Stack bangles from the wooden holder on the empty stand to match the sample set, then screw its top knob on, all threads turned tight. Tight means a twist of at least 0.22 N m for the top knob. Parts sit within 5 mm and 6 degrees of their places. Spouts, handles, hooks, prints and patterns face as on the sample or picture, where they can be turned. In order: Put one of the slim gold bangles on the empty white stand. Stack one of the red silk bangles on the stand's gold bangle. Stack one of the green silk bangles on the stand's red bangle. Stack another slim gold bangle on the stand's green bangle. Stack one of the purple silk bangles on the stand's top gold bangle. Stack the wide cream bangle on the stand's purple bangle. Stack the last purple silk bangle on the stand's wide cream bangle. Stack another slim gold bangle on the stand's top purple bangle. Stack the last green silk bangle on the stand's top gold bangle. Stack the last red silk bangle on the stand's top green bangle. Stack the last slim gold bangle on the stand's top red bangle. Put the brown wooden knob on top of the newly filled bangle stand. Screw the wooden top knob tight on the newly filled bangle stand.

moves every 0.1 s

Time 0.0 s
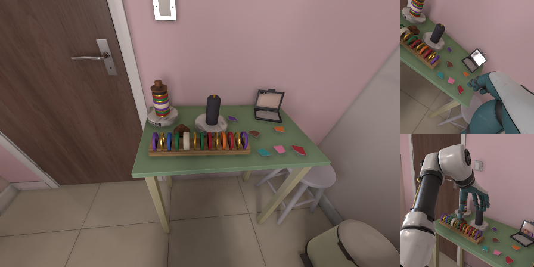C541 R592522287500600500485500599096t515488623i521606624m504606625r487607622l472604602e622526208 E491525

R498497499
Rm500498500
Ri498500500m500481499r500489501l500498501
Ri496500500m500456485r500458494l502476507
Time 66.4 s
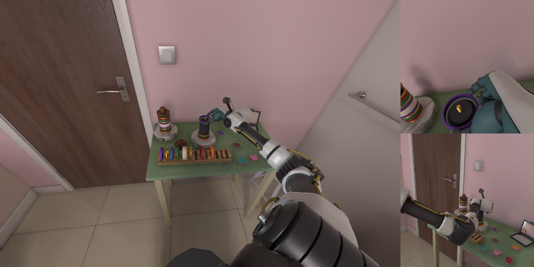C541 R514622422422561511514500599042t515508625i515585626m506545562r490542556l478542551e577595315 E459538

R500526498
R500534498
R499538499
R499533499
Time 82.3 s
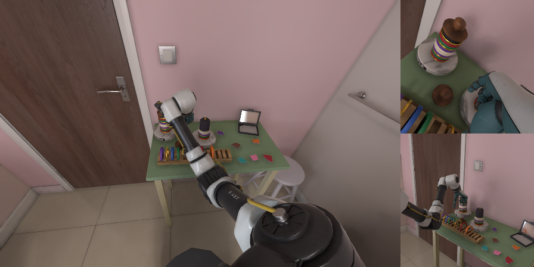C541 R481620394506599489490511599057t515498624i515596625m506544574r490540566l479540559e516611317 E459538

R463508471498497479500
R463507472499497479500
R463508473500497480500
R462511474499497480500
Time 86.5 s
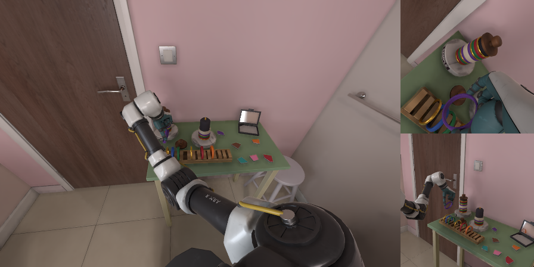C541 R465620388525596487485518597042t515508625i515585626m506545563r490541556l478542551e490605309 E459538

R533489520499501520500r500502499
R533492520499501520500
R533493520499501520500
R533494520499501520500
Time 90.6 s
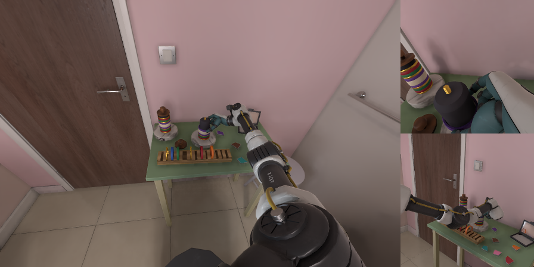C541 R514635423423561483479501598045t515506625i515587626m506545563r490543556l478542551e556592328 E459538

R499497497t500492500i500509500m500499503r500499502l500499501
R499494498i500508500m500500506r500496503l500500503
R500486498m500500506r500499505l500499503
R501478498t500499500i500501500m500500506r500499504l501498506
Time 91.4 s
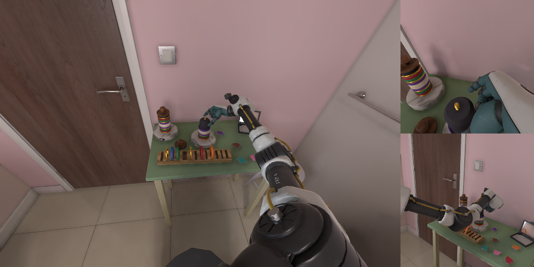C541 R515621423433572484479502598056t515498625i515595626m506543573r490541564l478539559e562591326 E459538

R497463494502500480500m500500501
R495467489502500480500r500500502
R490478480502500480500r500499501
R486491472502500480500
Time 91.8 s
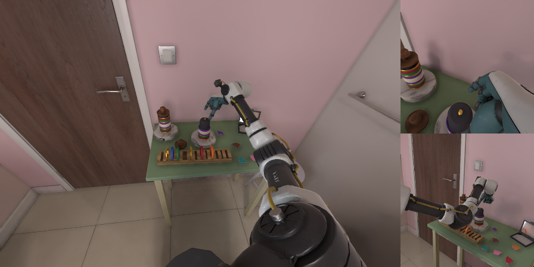C541 R514610421452587486480505598056t515498625i515595626m506543574r490541566l478539559e561590327 E459538

R483503468502500480500
R483507469502500480500
R483510470502500480500
R482510469502500480500
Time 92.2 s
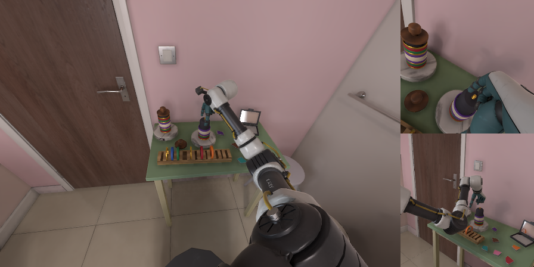C541 R508612408482598490483507598056t515498625i515595626m506543574r490540566l478539559e555600324 E459538

R482510469501500480500
R483510469501499480500
R482511469502499479500
R482512470502500479500
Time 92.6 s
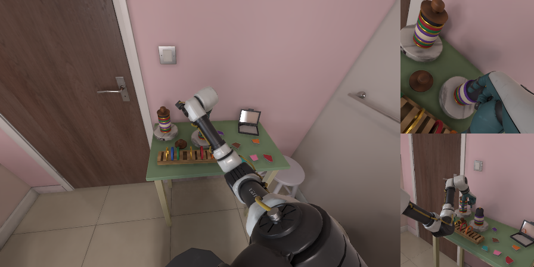C541 R503617396510599493485509599056t515498625i515595626m506543574r490540566l478539559e536611318 E459538

R482514470501500479500
R482516471501500479500
R483519475501499479500
R483523479501499480500
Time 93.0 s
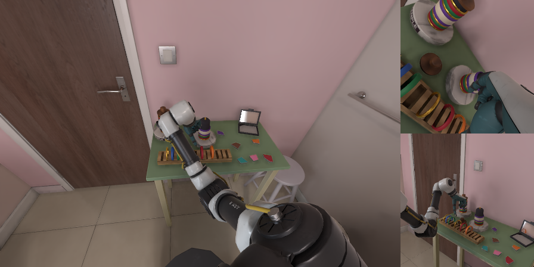C541 R497624385537593495488510599056t515498625i515595626m506543574r490540566l478539559e515619307 E459538

R486526489502500480500
R489526498502500482500
R494519504502500486500
R497512505501500491500
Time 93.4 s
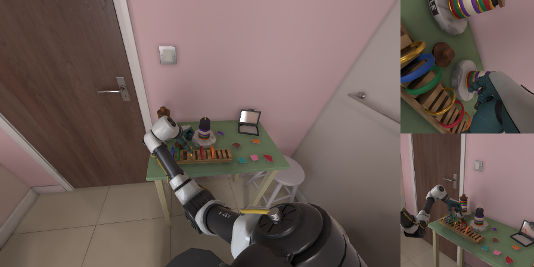C541 R493634383559581497491511599056t515498625i515595626m506543574r490540566l478539559e506621299 E459538

R499505503501500495500
hold
hold
hold
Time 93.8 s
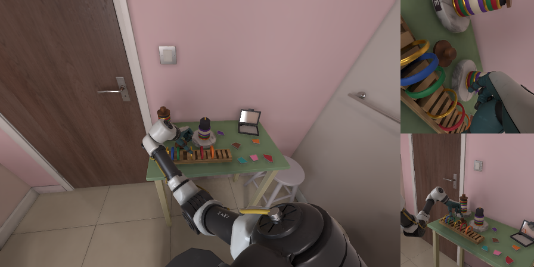C541 R493635384562578497491510599056t515498625i515595626m506543574r490540566l478539559e504621299 E459538

hold
hold
hold
R501498500
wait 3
R500509499t500502500i500498500
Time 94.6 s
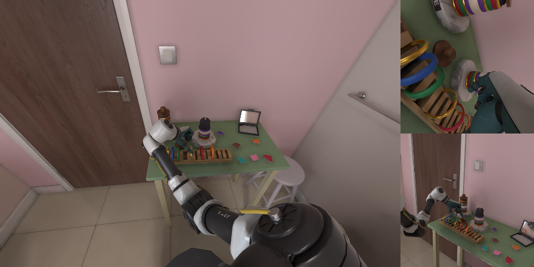C541 R493635385562578497491510599056t515498625i515595626m506543574r490540566l478539559e505621299 E459538

R499519500t500507501i500493501m500500498r500500498l501500499
R499526500t500502500i500498500m500501500r500501500l501500500
R499523501t500507501i500493501m500500499r500500499l500500499
R500517500500500501500t500500499i500500499m500500501r500500501l500500501
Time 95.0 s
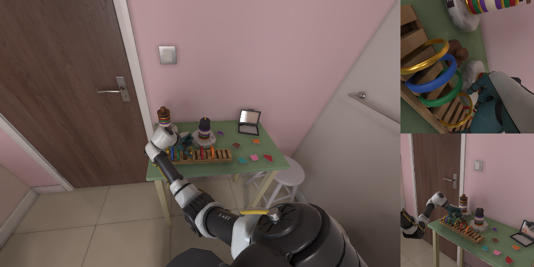C541 R493646385562578497492511599047t515504625i515589626m506544573r490540565l479539559e506622298 E459538

R500510499t500506500i500494500m500500498r500500499l500500499
R500504499t500497499i500504499m500500501r500500501l500500501
Rt500496500
Rt500495499i500505499
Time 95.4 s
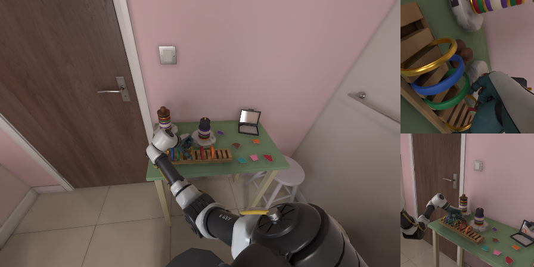C541 R493648385562579497491511599050t515502625i515592625m506544574r490540566l478539560e506623297 E459538

Rt500497500i500502500
Rt500499500
Rt500511500i500494500
Rt500502500i500497500
Rt500506500i500493500m500500498r500500498l501500498
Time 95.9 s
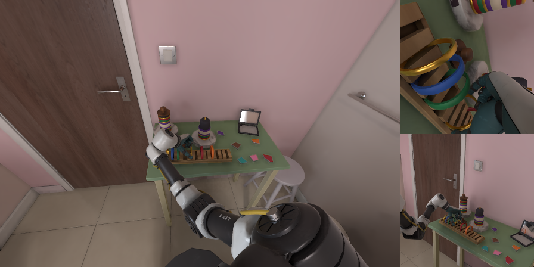C541 R493648385562579497491511599045t515506625i515589625m506544574r490540566l478539560e506623297 E459538

Rt500504500m500500501r499500500l501500500
Rt500504500i500495500m500500501r500500501
Rt500502500i500497500m500500501r500500501
Rt500506500i500493500m500500497r500501498l500500498
Rt500508500i501491500r500500497
R499495499t500509500i501491500m500500497r500500497l501500497
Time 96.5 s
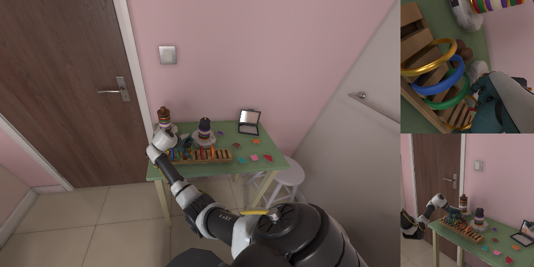C541 R493648385562579497491511599043t515507624i515586625m506544572r490541564l479539558e506623297 E459538

R500489499i501491500m500500497r500500497l501500497
R500481498t500510500m500500497r500500497
R500475497m500500497r500500497l500500498
R501470497500500503500t501509500m500500497r500500497l500500498
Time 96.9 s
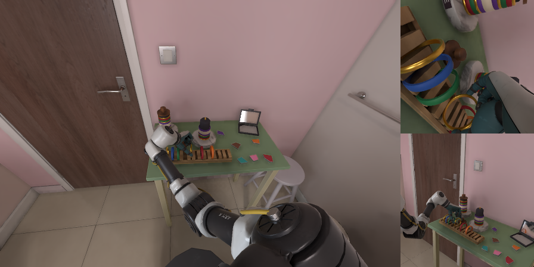C541 R493642385562579497492511599043t515507625i515586625m506544569r490540561l479539555e506622298 E459538

R502468500499500509500
R505468503499500515500m500500497r500501497l500501498
R507471507498499518500
R509474510498500519500m500500497
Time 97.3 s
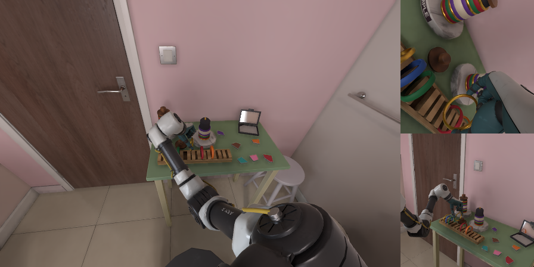C541 R494632386549587496490510599043t515507625i515586625m506544565r490541558l479540553e510620304 E459538

R510476513498500520500m500501498r500501499l500501499
R511478515498500520500
R512481516498500520500
R513483517498500520500r499501499l500501499
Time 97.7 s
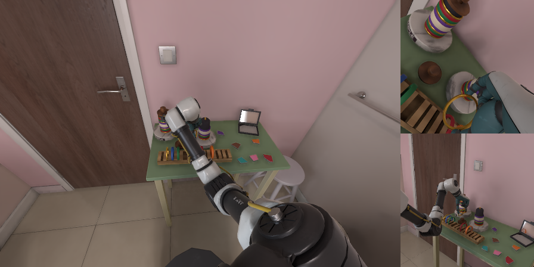C541 R497624392524597493486510599043t515507625i515586625m506545563r490542557l478541551e524616314 E459538

R514485518498500520500
R514486519498500520500
R514488519498500521500
R513488519498500521500
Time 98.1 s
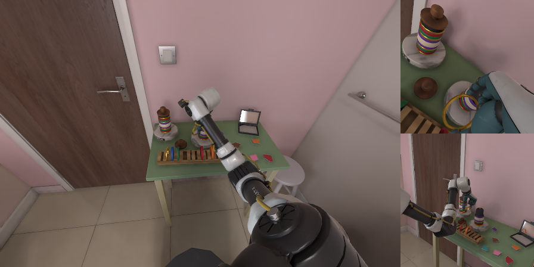C541 R501618400496599490484509598043t515507625i515586625m506545563r490542556l478542551e545608321 E459538

R514488520499500521500
R513488520499500520500
R514489520498500520500
R514489520498500520500
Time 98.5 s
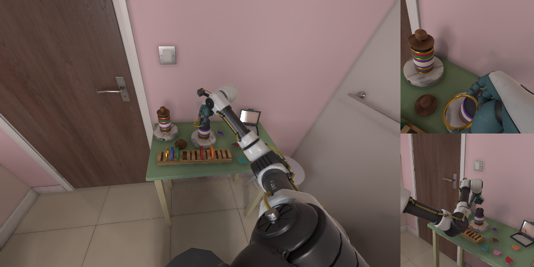C541 R505614408469594488481507598043t515507625i515586625m506545563r490542556l478542551e561597323 E459538

R514490520499500521500
R514492520499500521500
R515495520499500520500
R513500519498500519500
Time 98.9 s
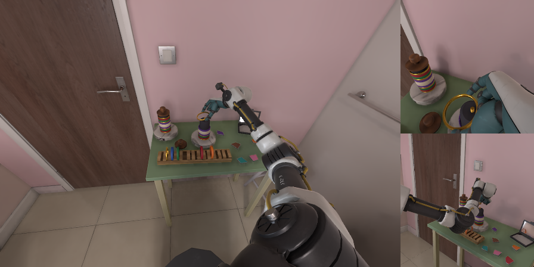C541 R511610418440579485479503598043t515507625i515586625m506545563r490542556l478542551e567590325 E459538

R511508515498500518500
R506513509499500516500
R503512503500500512500
R501507499500500507500
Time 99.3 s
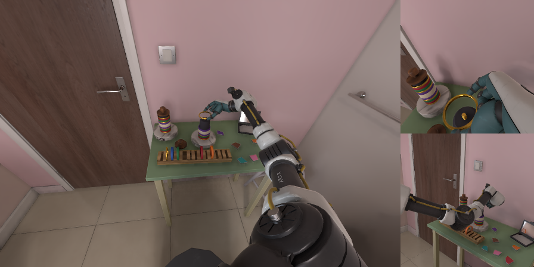C541 R514615423424563483479500598043t515507625i515586625m506545563r490542556l478542551e565589326 E459538

hold
hold
hold
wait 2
R499497497
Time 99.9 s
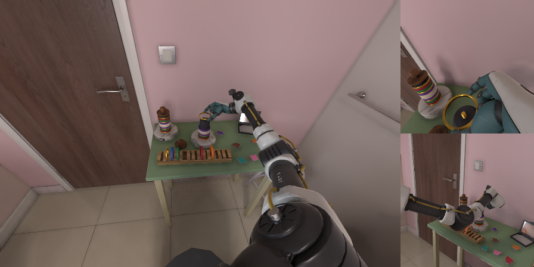C541 R514616423423561483479500598043t515507625i515586625m506545563r490542556l478542551e565589326 E459538

hold
R500498497
hold
hold
hold
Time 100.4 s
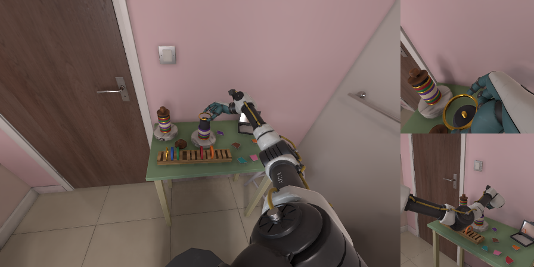C541 R514616423423561483479500598043t515507625i515586625m506545563r490542556l478542551e565589326 E459538

R501505498500500501500
R501513499500501502500
R501517499
R501517499500500501500
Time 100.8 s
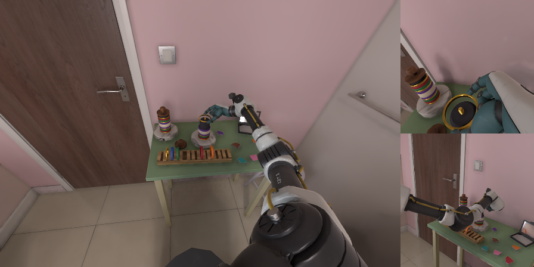C541 R514619423422560484479500598043t515507625i515586625m506545563r490542556l478542551e564590326 E459538

R500518498
R499520497
R500520497
R500518498
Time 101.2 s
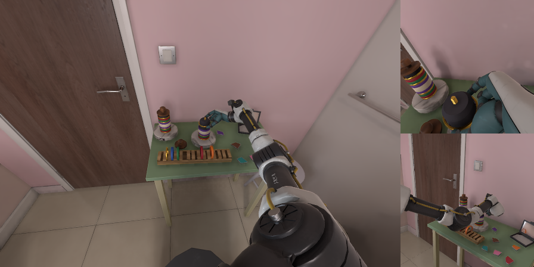C541 R514629423421559483479500598043t515507625i515586625m506545563r490542556l478542551e560592327 E459538

R500510498
hold
hold
R500497497
hold
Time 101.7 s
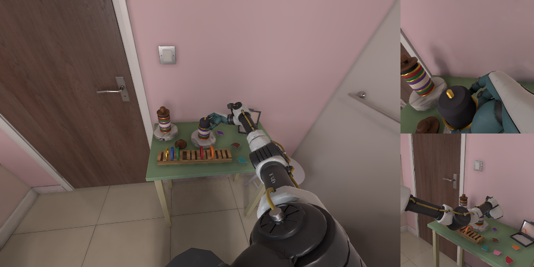C541 R514632423421559483479500598043t515507625i515586625m506545563r490542556l478542551e558592327 E459538

Rt500505500i500496500
R500499498t501500500i500499500
Rt500498500i500502500
Rt500496500i500504500
